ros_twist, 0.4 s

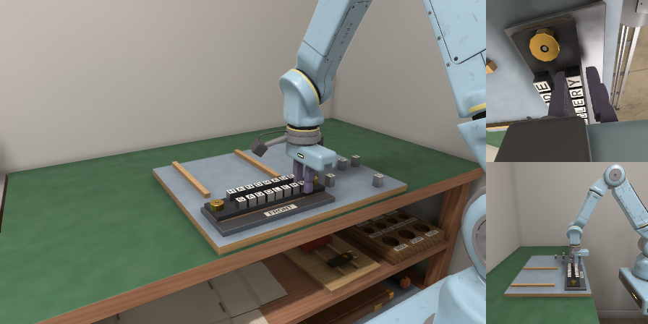R 468 -31 60, 0 0 -100, -100 0 0, 22. Camera -37 391 363, 81 -46 -37, -50 -87 0

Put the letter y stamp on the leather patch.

twist: {linear: {x: 0.003, y: -0.001, z: 0.022}, angular: {x: 0.00, y: 0.00, z: 0.00}}
gripper: {position: 0.021}
